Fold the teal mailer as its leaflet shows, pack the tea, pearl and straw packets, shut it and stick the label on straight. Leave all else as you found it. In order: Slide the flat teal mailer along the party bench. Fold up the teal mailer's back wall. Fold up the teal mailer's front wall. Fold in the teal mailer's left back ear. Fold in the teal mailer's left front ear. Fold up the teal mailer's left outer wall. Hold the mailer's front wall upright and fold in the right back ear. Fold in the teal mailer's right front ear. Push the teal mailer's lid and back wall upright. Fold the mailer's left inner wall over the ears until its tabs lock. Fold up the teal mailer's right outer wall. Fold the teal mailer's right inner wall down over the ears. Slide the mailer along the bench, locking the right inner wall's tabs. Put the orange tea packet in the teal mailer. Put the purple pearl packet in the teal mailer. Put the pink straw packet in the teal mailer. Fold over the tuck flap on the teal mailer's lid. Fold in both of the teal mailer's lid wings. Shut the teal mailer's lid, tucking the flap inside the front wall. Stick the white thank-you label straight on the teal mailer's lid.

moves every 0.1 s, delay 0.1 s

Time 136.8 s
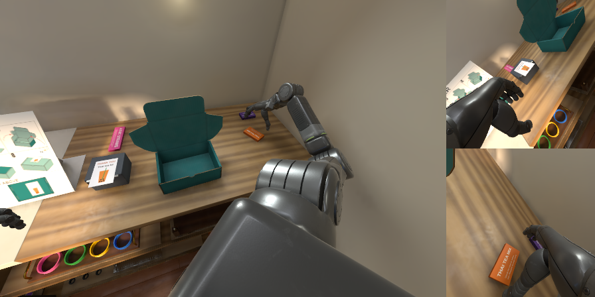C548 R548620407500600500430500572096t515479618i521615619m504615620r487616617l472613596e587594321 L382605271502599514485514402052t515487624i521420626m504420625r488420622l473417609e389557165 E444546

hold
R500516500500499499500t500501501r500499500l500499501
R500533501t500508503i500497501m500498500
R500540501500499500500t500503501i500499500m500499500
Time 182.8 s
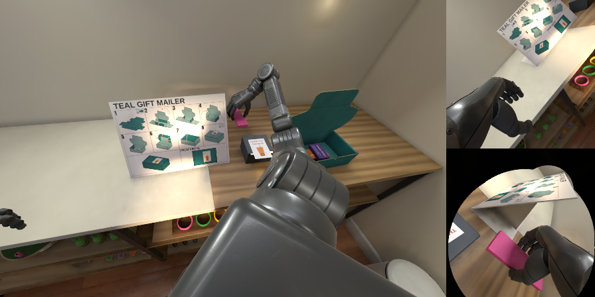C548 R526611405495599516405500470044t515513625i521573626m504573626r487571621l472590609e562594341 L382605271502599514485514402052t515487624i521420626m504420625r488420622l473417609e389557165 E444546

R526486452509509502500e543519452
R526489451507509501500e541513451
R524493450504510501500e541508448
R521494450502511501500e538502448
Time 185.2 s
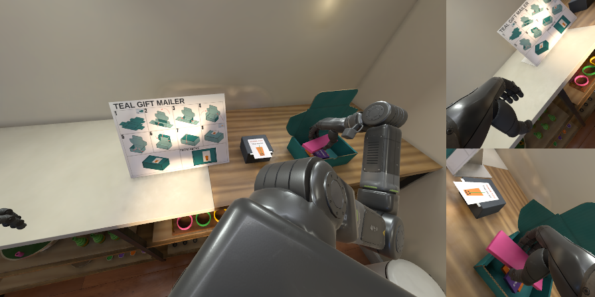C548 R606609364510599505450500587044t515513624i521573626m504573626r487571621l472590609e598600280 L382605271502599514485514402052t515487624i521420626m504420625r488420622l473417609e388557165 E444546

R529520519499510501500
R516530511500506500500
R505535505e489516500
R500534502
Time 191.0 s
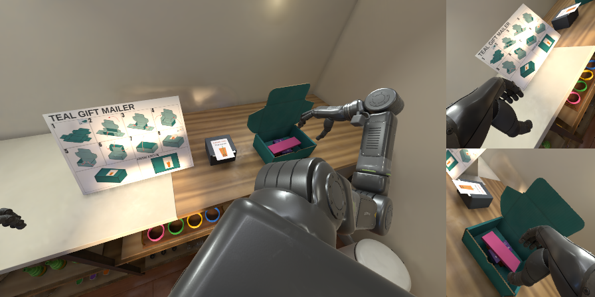C548 R592600370491599510432487572066t515506625i521588625m503587626r487587621l472590609e598599290 L382605271502599514485514402052t515487624i521420626m504420625r488420622l473417609e388557165 E444546

R469499504 B488487487
R470499503500498501500 B488488488
R470498502500497501500 B489488487
R471498502 B490489488
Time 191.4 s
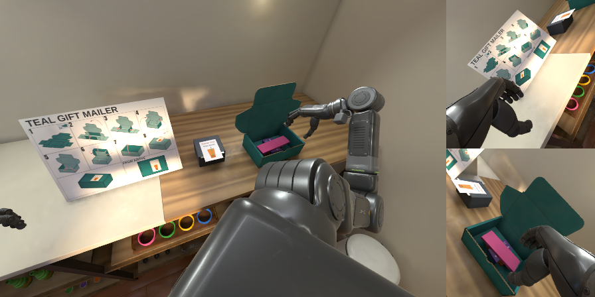C548 R580600372491599509430487570066t515506625i521588625m503587626r487587621l472590609e596601292 L382605271501599514485514402052t515487624i521420626m504420625r488420622l473417609e388557165 E444546

R472499502500498500500 B490489489
R473499502500498500500 B490490489
R476499501500497500500 B491490490
R478499501 B491491490
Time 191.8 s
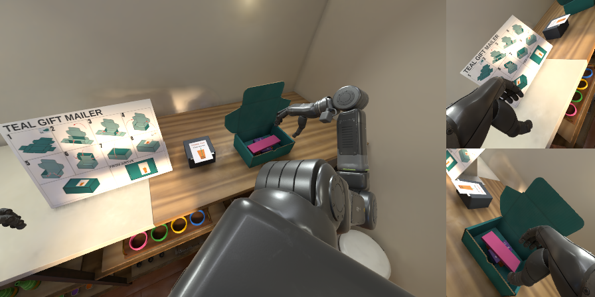C548 R569600372490599509428486568066t515506625i521588625m503587626r487587621l472590609e595602294 L382605271502599514485514402052t515487624i521420626m504420625r488420622l473417609e389557165 E444546

R479499501500498500500 B492492492
R481499500 B493493492
R482498499501499500500 B494493493
R485498500501499500500 B494494494
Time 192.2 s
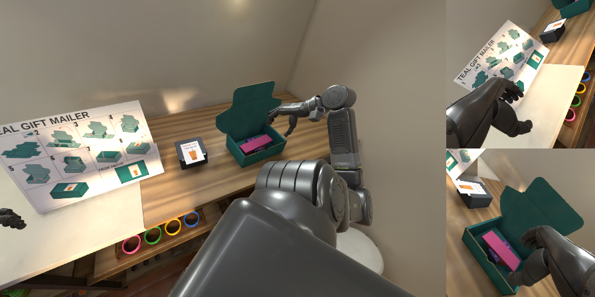C548 R561600373490599509426486566066t515506625i521588625m503587626r487587621l472590609e593603296 L382605271501599514485514402052t515487624i521420626m504420625r488420622l473417609e388557165 E444546

R487499500500499500500 B495495495
R490499500500499500500 B497496496
R492499500500499500500 B498497497
R494499500 B498498498
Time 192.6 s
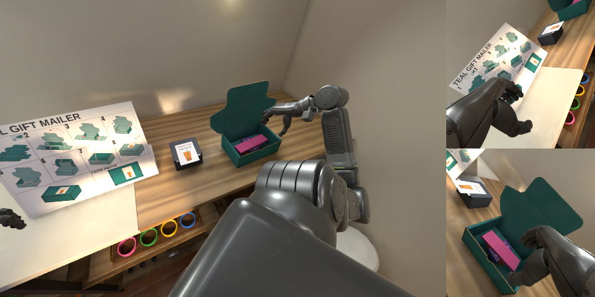C548 R556600373489599509425486565066t515506625i521588625m503587626r487587621l472590609e593603297 L382605271501599514485514402052t515487624i521420626m504420625r488420622l473417609e388557165 E444546

R495499500
R492498500
R490499500500499500500 B500499499
R490499499 B499497498
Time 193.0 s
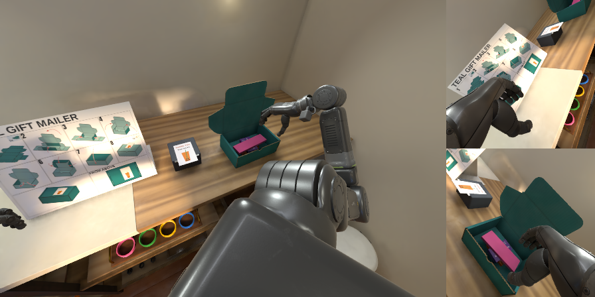C548 R554600373489599509425486564066t515506625i521588625m503587626r487587621l472590609e592603297 L382605271501599514485514402052t515487624i521420626m504420625r488420622l473417609e388557165 E444546

R492499499 B498496497
R491499499500499500500 B497495496
R488500498 B496494495
R485499497500499500500 B496493493
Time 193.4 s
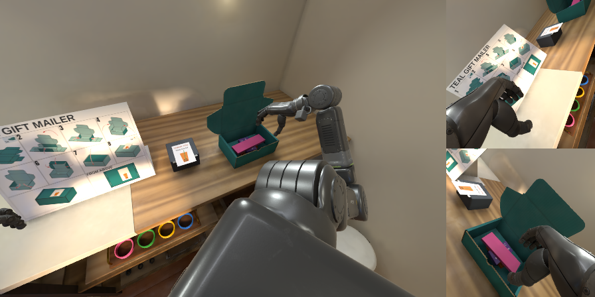C548 R550600373489599509424486563066t515506625i521588625m503587626r487587621l472590609e592603298 L382605271502599514485514402052t515487624i521420626m504420625r488420622l473417609e389557165 E444546

R483499498500499500500 B496492493
R481499498500498500500 B495490492
R479499497500498500500 B494489491
R478500497500498500500 B494489490
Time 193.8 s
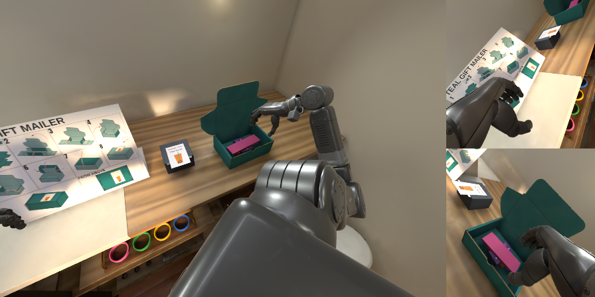C548 R544600372489599509423486562066t515506625i521588625m503587626r487587621l472590609e592604300 L382605271502599514485514402052t515487624i521420626m504420625r488420622l473417609e389557165 E444546

R477499496500498500500 B494488489
R474499495500497500500 B493487489
R473499495500497500500 B492487489
R473499495 B492486488
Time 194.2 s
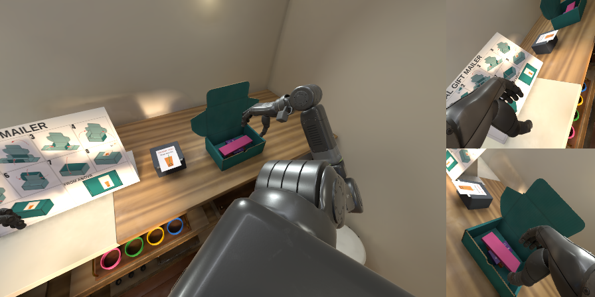C548 R535600370489599508421486559066t515506625i521588625m503587626r487587621l472590609e591603303 L382605271502599514485514402052t515487624i521420626m504420625r488420622l473417609e389557165 E444546

R472499493500498500500 B492485487
R471499493500497500500 B492485487
R470499494500497500500 B492485487
R470499493500497501500 B492485487
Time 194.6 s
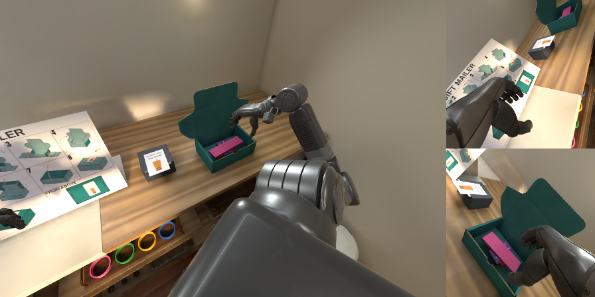C548 R523600368489599508419487557066t515506625i521588625m503587626r487587621l472590609e590602307 L382605271502599514485514402052t515487624i521420626m504420625r488420622l473417609e389557165 E444546

R470499492500497501500 B491484486
R471499492500497500500 B491485487
R471499492500497500500 B492485487
R471499492500497500500 B492485487
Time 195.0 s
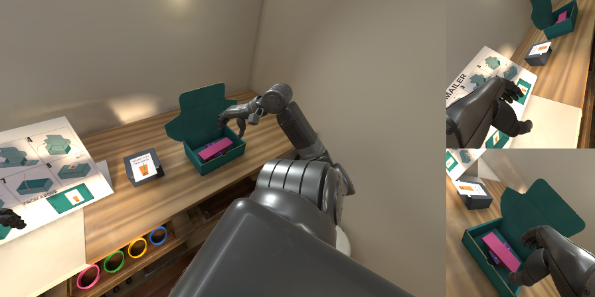C548 R511600365489599507416487553066t515506625i521588625m503587626r487587621l472590609e588601313 L382605271502599514485514402052t515487624i521420626m504420625r488420622l473417609e389557165 E444546

R471499492 B492485487
R472499492501498500500 B492485487
R474499491500497501500 B492486488
R474499491500497501500 B492486488
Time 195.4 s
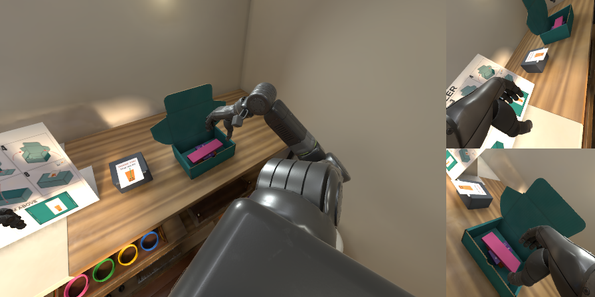C548 R500600362489599507415487550066t515506625i521588625m503587626r487587621l472590609e586597320 L382605271502599514485514402052t515487624i521420626m504420625r488420622l473417609e389557165 E444546

R476499491500498500500 B493487489
R477499492500498500500 B494488489
R479499493500498500500 B494489491
R480499493 B494490491
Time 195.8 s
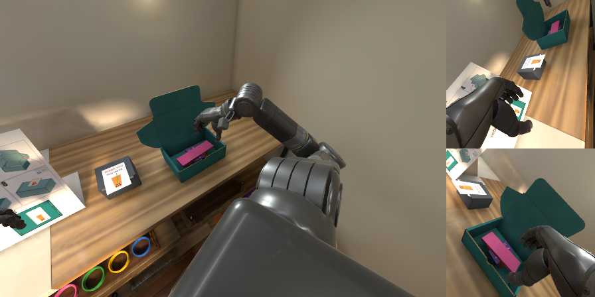C548 R490600359488599506413487547066t515506625i521588625m503587626r487587621l472590609e583593327 L382605271501599514485514402052t515487624i521420626m504420625r488420622l473417609e389557165 E444546

R483499493500498500500 B495491492
R485499493 B496492493
R487499495 B496493494
R488499495500499500500 B497494495
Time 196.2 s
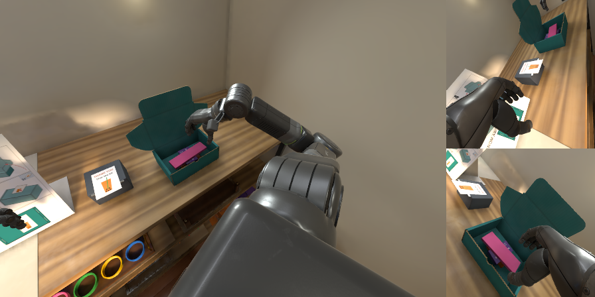C548 R483600356488599506412487545066t515506625i521588625m503587626r487587621l472590609e580589332 L382605271502599514485514402052t515487624i521420626m504420625r488420622l473417609e389557165 E444546

R491498496 B497495495
R493498496 B498496497
R495499498 B499497498
R497499498
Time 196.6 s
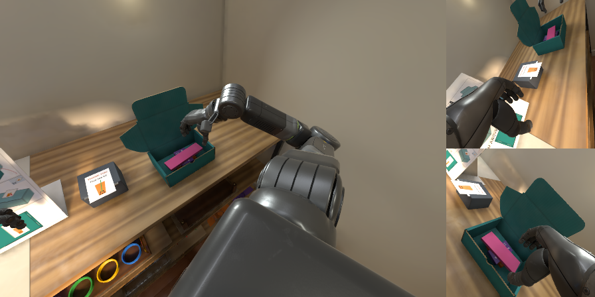C548 R479600355488599506411487544066t515506625i521588625m503587626r487587621l472590609e579585336 L382605271502599514485514402052t515487624i521420626m504420625r488420622l473417609e389557165 E444546

R497499497501499501500 B499499498
R493499495 B499496497
R489499492500498500500 B498493494
R486499492 B497490492
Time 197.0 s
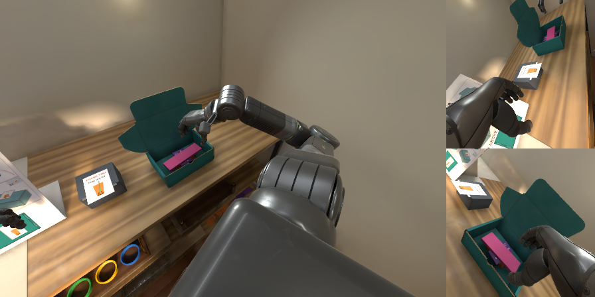C548 R478600354487599506411486543066t515506625i521588625m503587626r487587621l472590609e579585337 L382605271502599514485514402052t515487624i521420626m504420625r488420622l473417609e389557165 E444546

R485500491500498500500e493476515 B496488491
R485499490 B497488491
R487499492500498500500 B498490492
R491499494 B498494495
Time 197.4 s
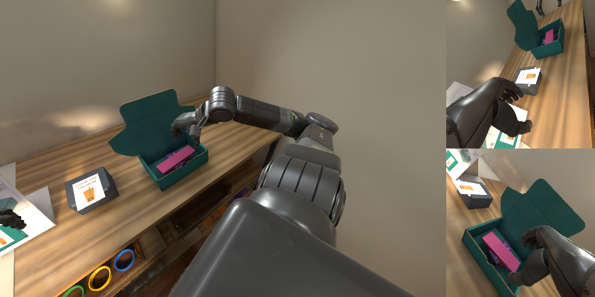C548 R472600350488599506410486541066t515506625i521588625m503587626r487587621l472590609e575576342 L382605271502599514485514402052t515487624i521420626m504420625r488420622l473417609e389557165 E444546

R494499496
hold
hold
hold
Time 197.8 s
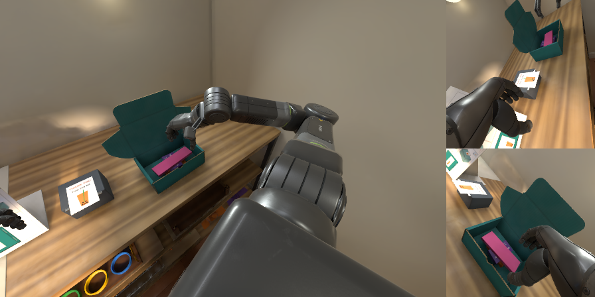C548 R469600349488599506409486540066t515506625i521588625m503587626r487587621l472590609e574571345 L382605271502599514485514402052t515487624i521420626m504420625r488420622l473417609e389557165 E444546

hold
hold
hold
hold
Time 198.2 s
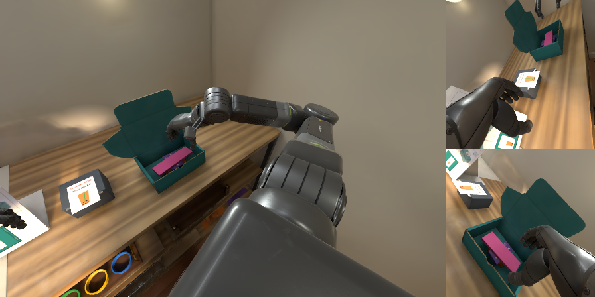C548 R469600349488599506409486540066t515506625i521588625m503587626r487587621l472590609e574571345 L382605271502599514485514402052t515487624i521420626m504420625r488420622l473417609e389557165 E444546

hold
E509499
E532499
E565499
E600499
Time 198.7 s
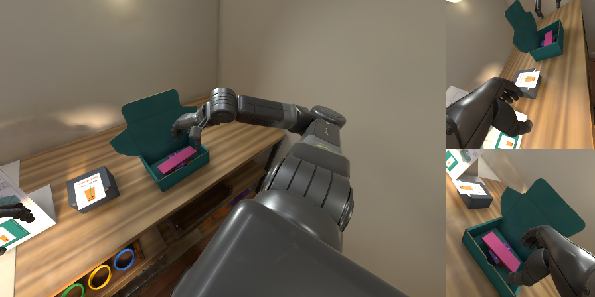C548 R477600351488599506412486546066t515506625i521588625m503587626r487587621l472590609e581571340 L385605279503599514479514403052t515487624i521420626m504420625r488420622l473417609e385557172 E448545

E626499
E640499
E638499
E621499
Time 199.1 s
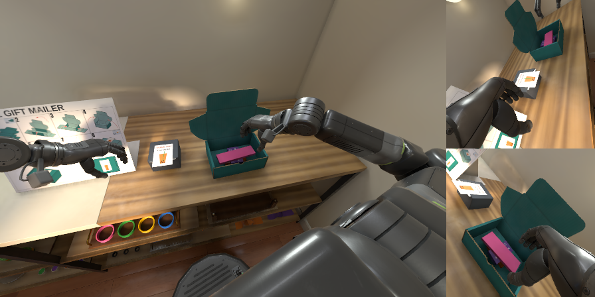C548 R539600347493599511446486583066t515506625i521588625m503587626r487587621l472590609e625571287 L424605330509599511434514426052t515487624i521420626m504420625r488420622l473417609e372557237 E477545

E591499
E555499
hold
hold
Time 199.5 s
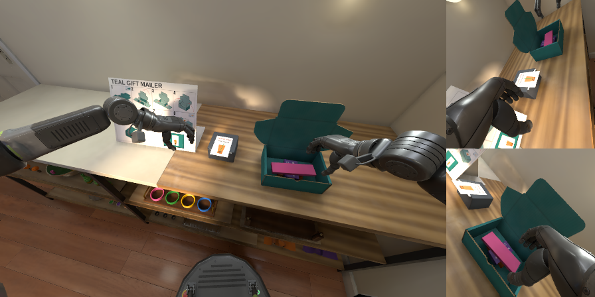C548 R580600325497599513480486597066t515506625i521588625m503587626r487587621l472590609e637571238 L466605351512599507412514455052t515487624i521420626m504420625r488420622l473417609e383557284 E499545

hold
hold
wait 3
Re495518502
Re490535504
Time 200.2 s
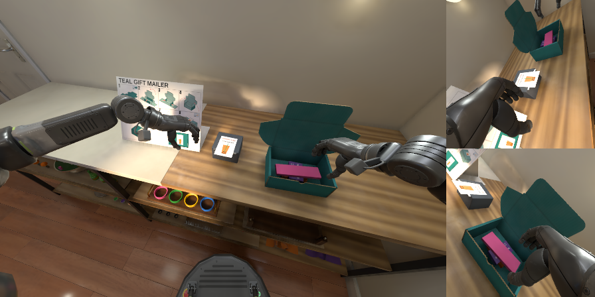C548 R581600324498599513482486597066t515506625i521588625m503587626r487587621l472590609e637571235 L468605352512599506411514457052t515487624i521420626m504420625r488420622l473417609e384557286 E500545

Re485543507
Re483542508
Re480541510
Re478540511
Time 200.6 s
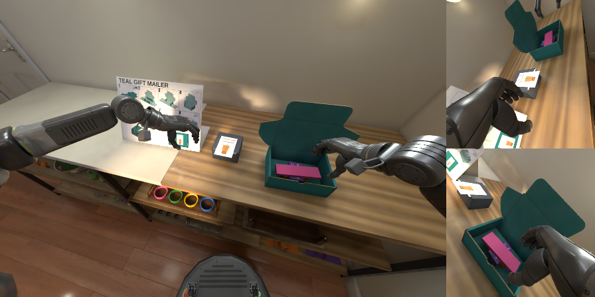C548 R581600324498599513482486597066t515506625i521588625m503587626r487587621l472590609e632586237 L468605352512599506411514457052t515487624i521420626m504420625r488420622l473417609e384557286 E500545

Re475538513
Re473536514
Re476529512
hold
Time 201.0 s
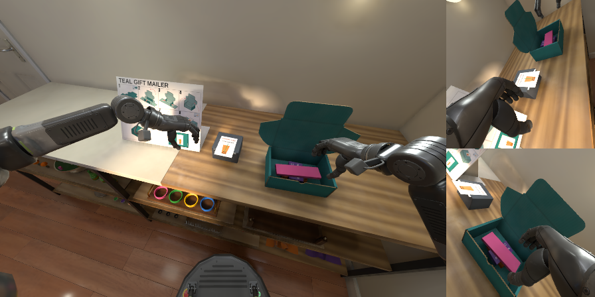C548 R581600324497599513482486597066t515506625i521588625m503587626r487587621l472590609e622602242 L468605352512599506411514457052t515487624i521420626m504420625r488420622l473417609e385557286 E500545

hold
hold
Le500505500
Le501513500
